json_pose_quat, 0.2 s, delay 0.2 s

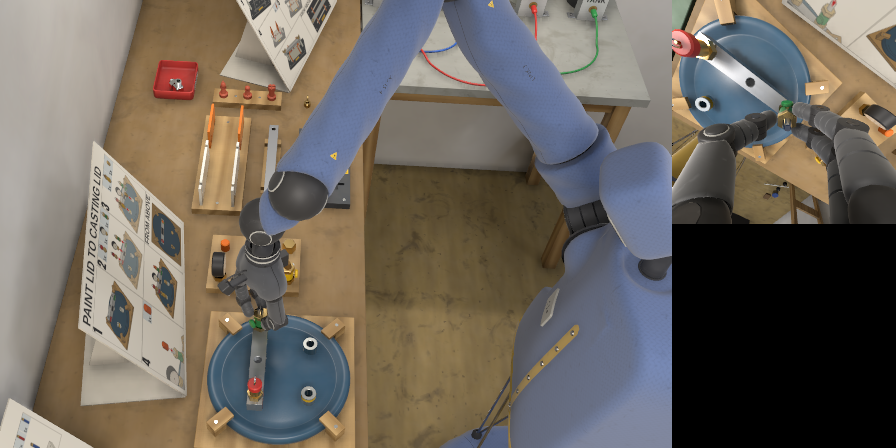R 667 32 129, 1 1 -100, 71 -71 0, 19, tips 0 -21 177, 15 20 178, -15 21 178. Base. Camera 467 826 1389, 6 -63 -77, -98 -19 7
{"arm": {"position": [0.667, 0.032, 0.129], "rotation": [0.003, -0.923, -0.384, -0.006], "gripper": 0.019, "thumb": [0.000, -0.021, 0.177], "index": [0.015, 0.020, 0.178], "middle": [-0.015, 0.021, 0.178]}, "base": [0.000, 0.000, 0.000]}

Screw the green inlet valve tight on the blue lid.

{"arm": {"position": [0.668, 0.032, 0.129], "rotation": [0.002, -0.987, -0.161, -0.004], "gripper": 0.000, "thumb": [0.000, -0.001, 0.167], "index": [0.015, 0.003, 0.172], "middle": [-0.015, 0.002, 0.172]}}
